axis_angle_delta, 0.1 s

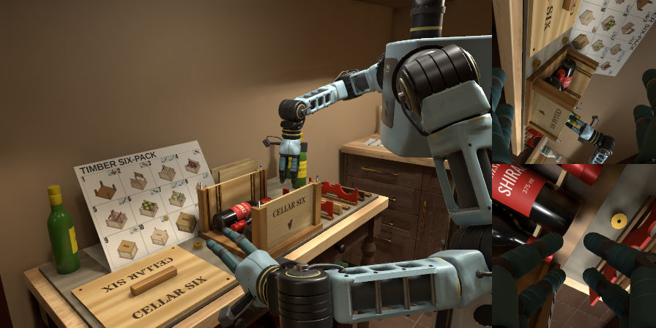R 378 -232 163, 5 3 -100, 0 -100 -3, 16, tips 18 -17 131, 19 16 131, -19 16 131, -19 -16 131. L 391 332 171, 61 -73 -32, 49 3 87, 112, tips 19 66 131, 19 -66 131, -19 -66 131, -19 66 131. Base. Camera 222 889 533, 25 -93 -27, -97 -25 -3

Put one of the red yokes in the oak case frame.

right position: -4.1 -6.4 -1.9; rotation: -0.04 0.13 -0.99 22.5; gripper: 1.8; thumb: 0.0 0.0 0.0; index: 0.0 0.1 0.0; middle: 0.0 0.1 0.0; ring: 0.0 -0.1 0.0
left position: 0.0 0.0 0.0; rotation: 0.86 -0.11 0.51 0.1
base: 0.0 0.0 0.0
